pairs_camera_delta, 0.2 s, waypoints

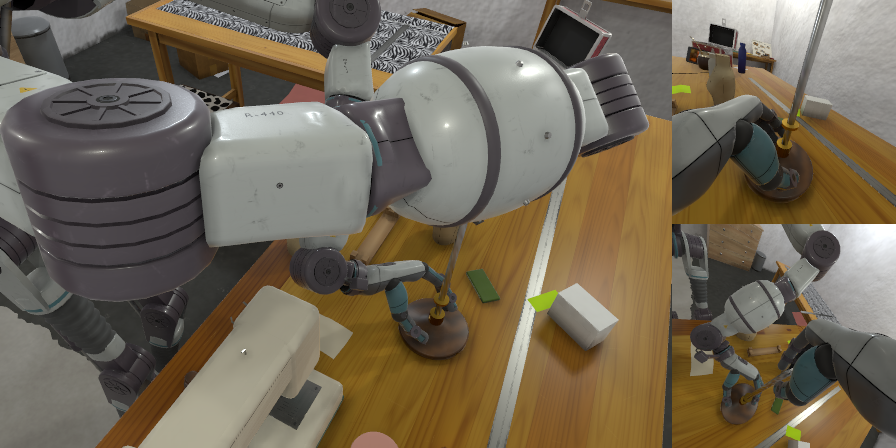R 198 -31 730, 0 71 70, -34 -66 67, 23, tips 22 36 153, 30 79 155, 6 80 154. L 185 179 943, 59 78 20, -67 61 -43, 64, tips 22 -16 153, 30 -100 155, 6 -101 154. Base. Camera 1602, 3 -71 -70

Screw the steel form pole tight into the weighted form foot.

R: position x=+2 y=+2 z=+2 rotation rx=+0.0 ry=-20.2 rz=-18.7 grip=+1 thumb thumb_x=+0 thumb_y=+0 thumb_z=+0 index index_x=+0 index_y=+0 index_z=+0 middle middle_x=+0 middle_y=+0 middle_z=-1 | L: position x=-2 y=+6 z=+6 rotation rx=+0.2 ry=-0.1 rz=+0.3 grip=+5 thumb thumb_x=-9 thumb_y=+7 thumb_z=+0 index index_x=+0 index_y=+0 index_z=+0 middle middle_x=-1 middle_y=+2 middle_z=+0 | base forward=+0 left=+0 turn_left=+0.0
